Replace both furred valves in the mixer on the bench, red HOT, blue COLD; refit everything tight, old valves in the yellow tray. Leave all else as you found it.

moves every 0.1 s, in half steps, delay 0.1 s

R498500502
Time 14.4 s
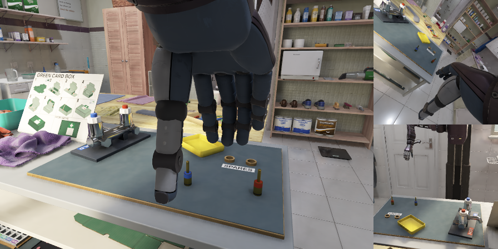C517 R502519291500600500543500590080t513490603i518589604m503590605r489590602l476588586e486447209

B504499502
B513496505
B526493511
B539489516
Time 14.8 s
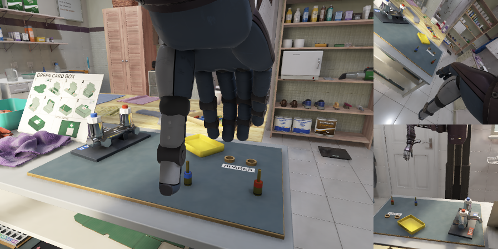C517 R504518295500600501542499591080t513490603i518589604m503590605r489590602l476588586e491447214

B550486521
B559484524
B563484526
B563484526
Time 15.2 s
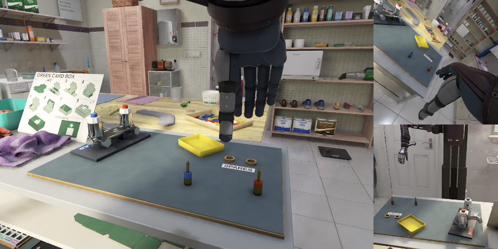C517 R516519319500600500537500593080t513490603i518589604m503590605r489590602l476588586e504447233

B560484526
B555485524
B546488520
B536490515
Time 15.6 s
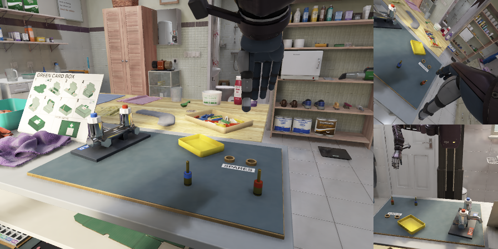C517 R528519351500600500529500596080t513490603i518589604m503590605r489590602l476588586e524447267

B524494510
hold
R495496493
hold
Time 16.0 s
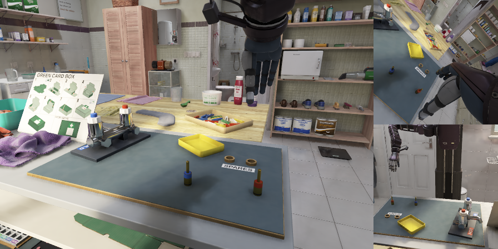C517 R530519358500600500527500596080t513490603i518589604m503590605r489590602l476588586e528447274

hold
hold
hold
hold
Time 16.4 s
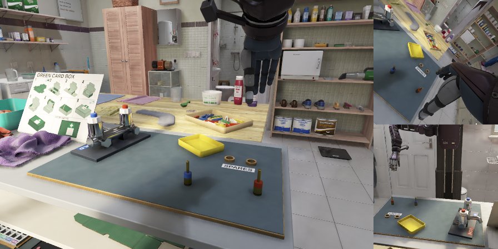C517 R530519357500600500527500596080t513490603i518589604m503590605r489590602l476588586e528447274

hold
hold
hold
Ri501500500r500493501l500499501
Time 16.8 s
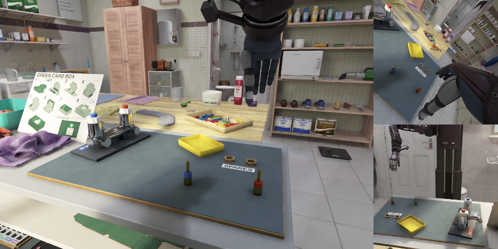C517 R530519357500600500527500596080t513490603i518589604m503590605r489590602l476588586e528447274

Rm501500500r500468497l501483506
Ri502500500m502500500r501447475l505456499
Rr502456458l506448476
Rr501478462l504466460
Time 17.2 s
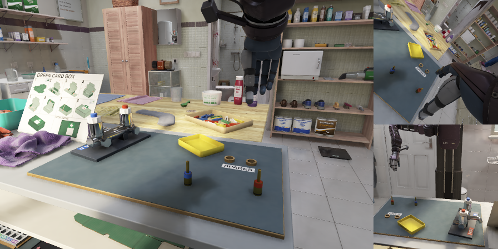C517 R530519357500600500527500596080t513490603i519589604m505590605r491544589l480555590e528447274

hold
Rl500501485
Rl500500496
R498500502r501500498l500500498
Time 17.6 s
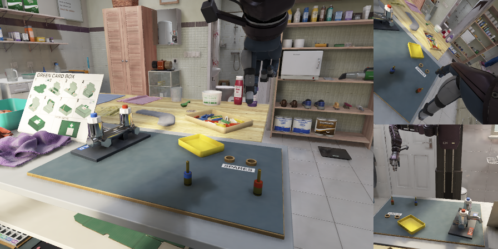C517 R530519357500600500527500596080t513489603i520589604m505590605r491533559l482533551e528447274

R496502509500500502500
R490506522501498504500r500500498
R485510539503498507500r500501498
R478514555504496511500
R469516573505494515500e527544556
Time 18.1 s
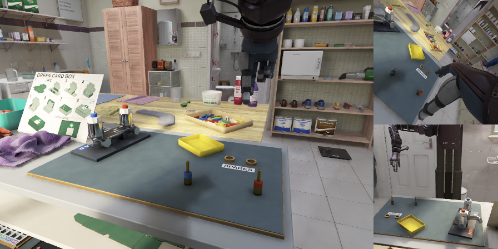C517 R529520362496600501527500596080t513489603i520589604m505590605r492534556l482533550e531450279

R459516587505492515500e528550570
R450512603505490517500
R438508614503488518500
R426498626503484516500e519538621
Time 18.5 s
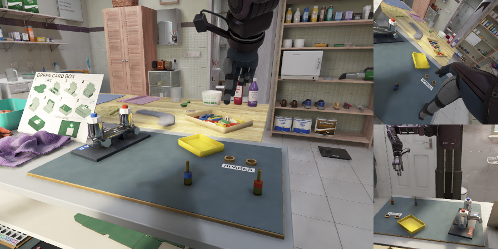C517 R521523379485599504521499598080t513489603i520589604m505590605r492534556l482533550e536460295

R413490632503482514500e508526637
R403478634502480510500e497510645
R391470633501478506500e482498654
R383458626500478502500e469484650
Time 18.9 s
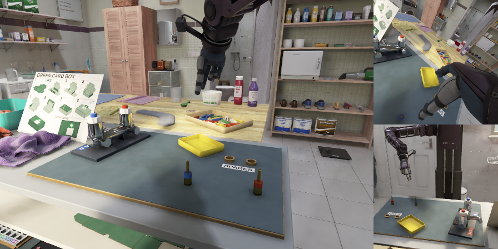C517 R506522401476597502511500599080t513489603i520589604m505590605r492534556l482533550e536463316

R376448619502476498500e457468647
R374442607501478494500e443456641
R372436598502478489500e429444631
R373436583502480487500e422436615
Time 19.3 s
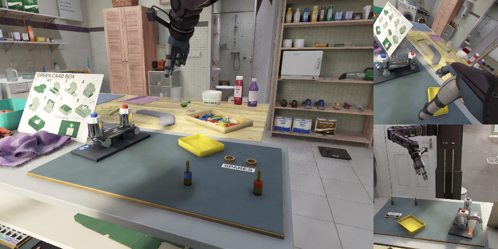C517 R481511427478597498494500600080t513489603i520589604m505590605r492534556l482533550e525455351

R379436570501482486500e415434600
R388438556503484483500e412434584
R400440543505486483500e417436565
R411448533505488483500e418442552
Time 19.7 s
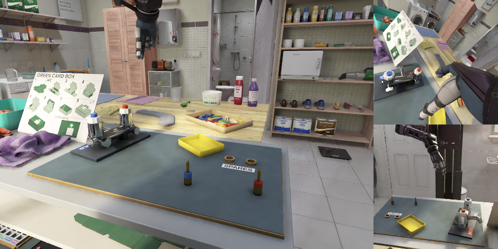C517 R459500440488599497482501598080t513489603i520589604m505590605r492534556l482533550e508443368

R423456525503492485500e428452538
R436464518504494487500e438460528
R451474511504496489500e453470519
R467482506e468480512
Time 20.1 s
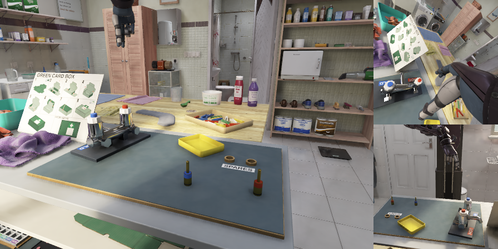C517 R446492445498600499477501597080t513489603i520589604m505590605r492534556l482533550e496435374

R482490501501498496500
hold
hold
hold
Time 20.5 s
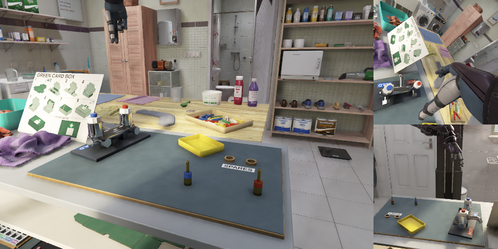C517 R443490446500600500476501597080t513489603i520589604m505590605r492534556l482533550e494433374

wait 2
R495498495
hold
R495498497
hold
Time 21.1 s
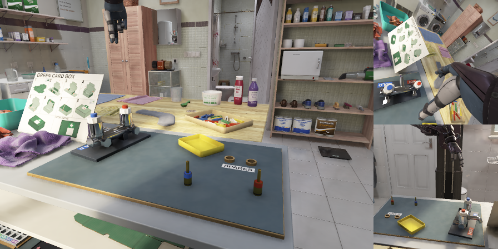C517 R443490446500600500475500597080t513489603i520589604m505590605r492534556l482533550e494433374

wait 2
R496502499
R497508496e502510500
R497520496e502522500
R498534498e502534498
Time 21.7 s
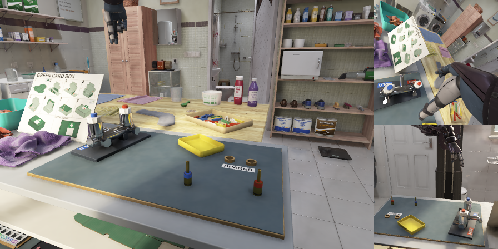C517 R443492445500600500475500597080t513489603i520589604m505590605r492534556l482533550e494435374

R498546498e500544500
R498556498e500552502
R496554499e502550500
R496548499e500546500
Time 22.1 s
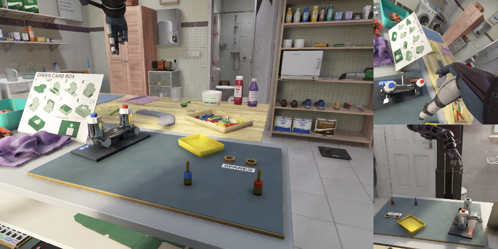C517 R443501446500600499475501597080t513489603i520589604m505590605r492534556l482533550e494442375

R498540498e500542498
R498544498e502546498
R498546498e502548500
R498542498e502544500
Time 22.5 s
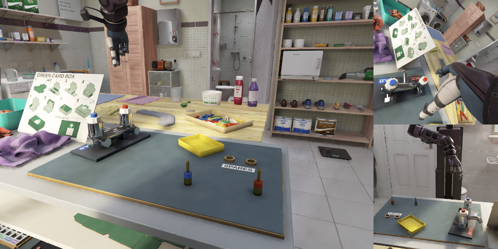C517 R443510446500600500475500597080t513489603i520589604m505590605r492534556l482533550e494451375

R498538498e502540498
R498540498e500542498
R496546499e500548500
R496544499e500546500
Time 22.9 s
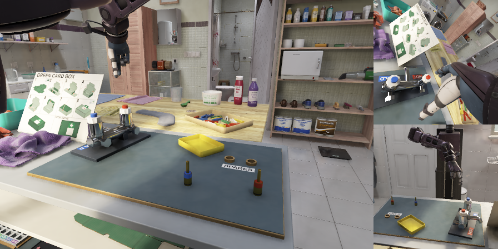C517 R443519446500600500475500597080t513489603i520589604m505590605r492534556l482533550e494461375

R498542498e502544500
R498540498e502540498
R497542496e502542498
R497542496e500542498
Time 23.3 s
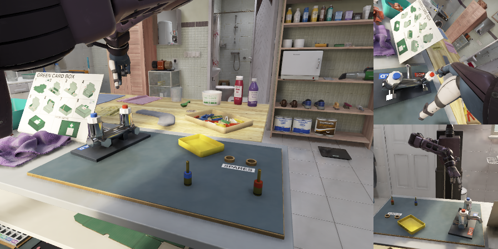C517 R443527446500600500475500597080t513489603i520589604m505590605r492534556l482533550e494470375

R498542498e500546498
R498536498e500544498
R496526499e500532498
R498512498
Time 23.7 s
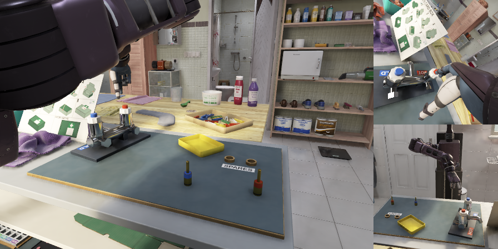C517 R443534446500600500475500597080t513489603i520589604m505590605r492534556l482533550e494478374

hold
R498500498
hold
hold
R481504497t500510501i500487501m500489500
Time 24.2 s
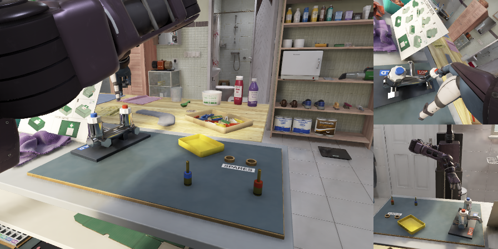C517 R443535446500600500475500597080t513489603i520589604m505590605r492534556l482533550e494478374

R462510495t500512501i500485501m500488500
R435526492t500514501i500487500m500488500
R419538491t500512500i500489500m500488500
R415544492502500502500t500512500i500488500m500488500
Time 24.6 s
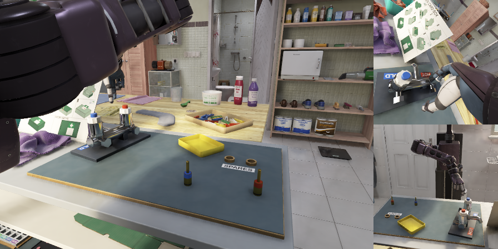C517 R433539445500600499475501597055t513505605i520572605m505575605r492534556l482533550e488480378

R423538492t500512500i500489500m500488500e445512523
R440528493t500509500i500495500m500495500e456510516
R458514494500500500500t500503500i500497500m500495500
R477506496t500503500m500496500
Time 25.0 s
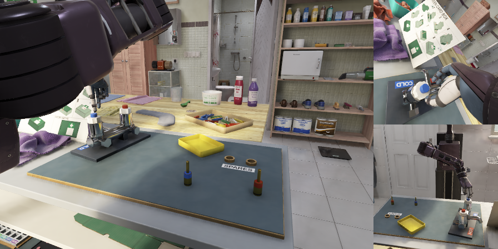C517 R422545444500600500475500597034t513516605i520562605m505564605r492534556l482533550e480481381

Rt500506499i500495499m500496499r500500499l500500499
Rt500501500i500499500m500499500l501500500
Ri500501500
Rt500498500
hold
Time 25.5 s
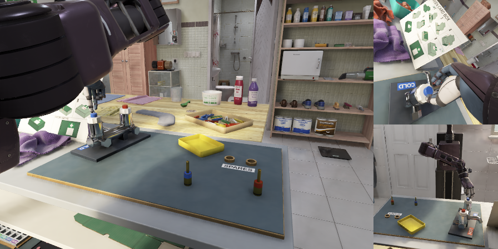C517 R420545444500600500475500597030t513518604i520561605m505561605r492534555l483533550e478482382

hold
hold
R500498498
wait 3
R498510498
R498522498t500505500i500495500m500495500
R498530498
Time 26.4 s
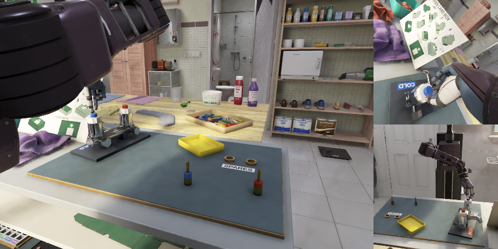C517 R420546444500600500475500597030t513518604i520561605m505561605r492534555l483533550e478482382

R498528498t500505500i500495500m500495500
R500516498t500504500i500495500m500495500
Rt500504500i500495500m500495500
Ri500495500m500495500
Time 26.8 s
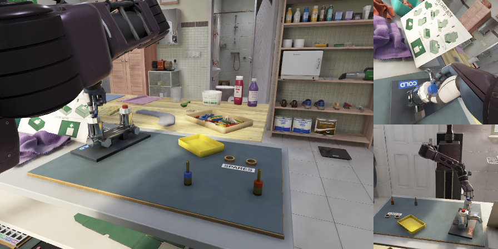C517 R420550444499600500475500597018t513523604i520554605m505555606r492534555l483533550e478485383

Rt500505499i500497499m500497499
Rt501518494i498491497m500491496r500500498l500500498
Rt503530487i497486494m499486493
Rt504533484i497484493m499484492r500500497l500500498
Ri498482493m499483492l500500498
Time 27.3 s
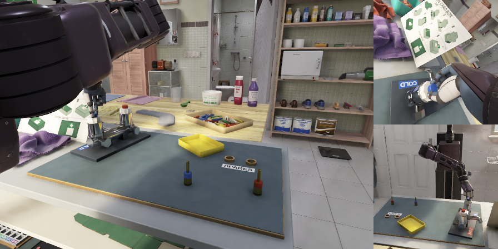C517 R420550444499600500475500597013t513526604i519552605m504552605r492534553l482533548e478485383

R500502498r500500498
R500498498i497483493r500500498l501500498
R500492500i495486494m502484492r500500498
R500486500
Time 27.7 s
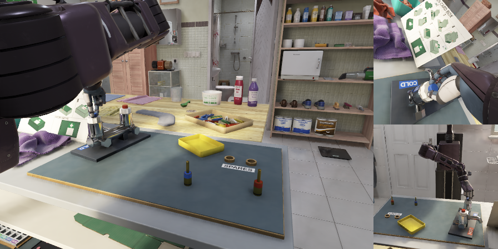C517 R420550443500600500475500597011t513527604i522549605m502552605r492534551l483533546e478485382

R500480500t503531484r499500498l500500498
R498476498
R497478496
R498486498r500501498l500501499
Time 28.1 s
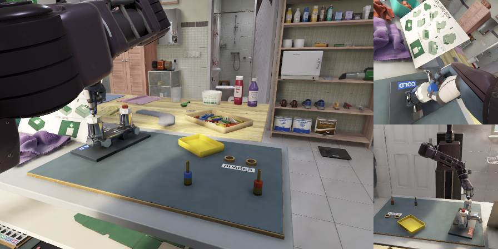C517 R420547444500600500475500597012t512526604i522550605m508553606r491534549l482533544e479484382

hold
Rt507532484m496481490
hold
hold
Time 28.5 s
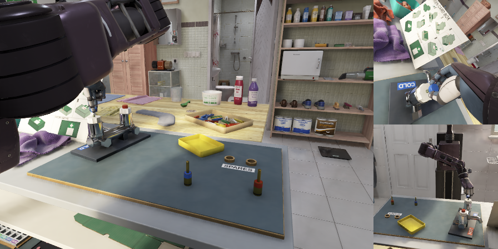C517 R420546444500600500475500597009t513528603i521549605m499552605r492535547l482534543e479483382

R510490490t504525488i496487494m505485492r500501499l500501499
R527482483t499516494i497491496m505489495e528480487
R553492470t497513495i498491497m504491496e556480475
R574516460t495513496i498491497m502492497r500501500e572492470
